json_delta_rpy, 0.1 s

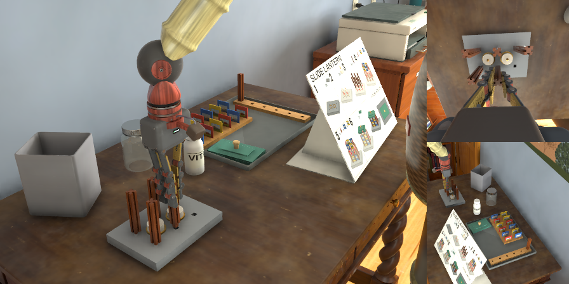R 671 314 113, -1 0 -100, -38 -92 1, 15. Base. Camera 350 1041 629, 27 -85 -45, -96 -28 -3

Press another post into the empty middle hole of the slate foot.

{"arm": {"position": {"x": -0.5, "y": -0.4, "z": -2.1}, "grip": 0.00}}
